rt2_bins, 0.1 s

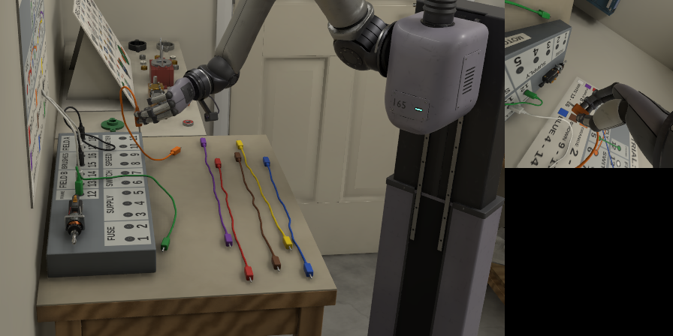R 524 -368 1083, 67 -66 -34, 72 68 13, 8, tips 13 29 104, 20 50 105, 5 49 105, -8 36 47. Base. Camera 1588 753 1700, -71 -56 -42, -64 77 5

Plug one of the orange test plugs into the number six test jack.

0 130 125 113 127 127 129 255 128 128 128 128 128 128 128 128 128 128 128 128 128 128 128
